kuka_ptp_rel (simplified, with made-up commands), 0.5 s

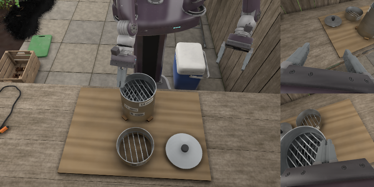R joints 6 -11 59 101 46 -16 147, 482 -272 182, 64 -25 -73, -37 -93 0, 4. L joints 25 6 39 110 99 47 21, 478 206 207, 66 -49 -57, -67 -73 -14, 94. Torso joints 757. Camera 994 -293 826, -57 11 -81, 19 98 1

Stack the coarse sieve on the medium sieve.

R: PTP_REL {A1 -0.12, A2 0.06, A3 0.41, A4 -0.16, A5 -0.21, A6 -0.43, A7 0.17}
R: GRIP(27.8)
